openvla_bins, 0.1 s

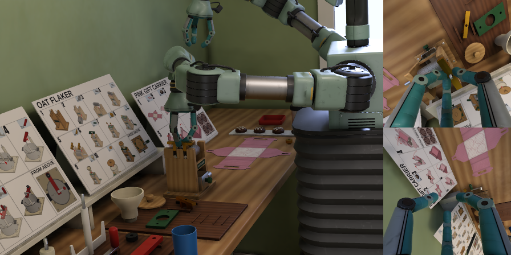R 14 -299 2165, -13 93 33, 19 35 -92, 42, tips 0 -29 147, 25 15 147, -25 15 147. L -30 40 1867, 3 99 16, -40 15 -90, 8, tips 0 20 146, 5 -5 145, -7 -5 144. Base. Camera 670, -9 -97 -25

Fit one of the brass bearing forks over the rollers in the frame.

128 128 128 128 128 128 74 128 128 128 128 128 128 128 128 128 128 130 129 129 128 127 0 128 128 128 128 128 128 128 128 128 128 128 128
